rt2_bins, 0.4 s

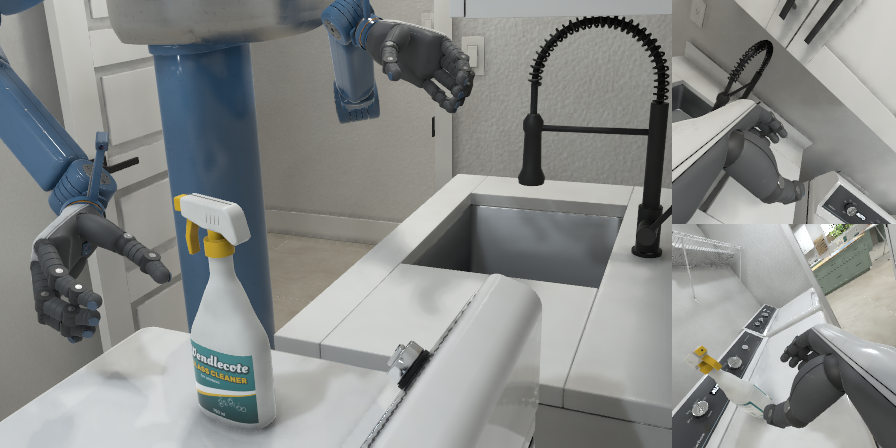R 245 -752 162, 93 -17 -33, -17 -98 0, 89, tips 21 11 177, 30 121 179, 5 122 178, -18 123 173, -39 126 155. L 472 -213 355, 41 -84 -35, -85 -49 20, 91, tips 21 -10 177, 30 -122 178, 6 -123 178, -17 -123 173, -39 -126 155. Camera 892 -1422 537, -42 85 -32, 90 43 -5

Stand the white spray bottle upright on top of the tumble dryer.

1 128 128 128 128 128 128 88 128 128 128 128 128 128 128 128 128 128 128 128 128 128 128 128 128 128 128 128 128 85 128 128 128 128 128 128 128 128 128 128 128 128 128 128 128
